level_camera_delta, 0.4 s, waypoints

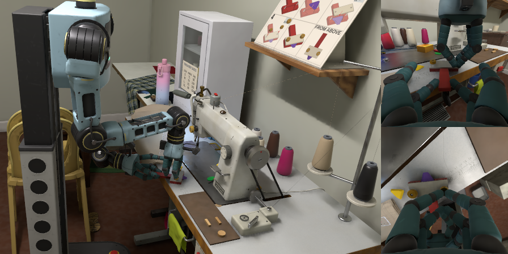R -11 704 1211, -4 100 1, -22 1 -98, 1, tips 18 -9 129, 19 8 129, -19 4 130, -19 -5 130. L -63 714 1249, 99 8 -15, -15 0 -99, 112, tips 19 70 129, 19 -59 132, -19 -17 131, -19 18 131. Base. Camera 738, 3 39 92, 100 -8 0

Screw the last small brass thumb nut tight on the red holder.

R501507503500526502499t500521489i500469480m500468476r500532476 L500500500500500500499t500499500i500501500m500513495r500487495 B500500500
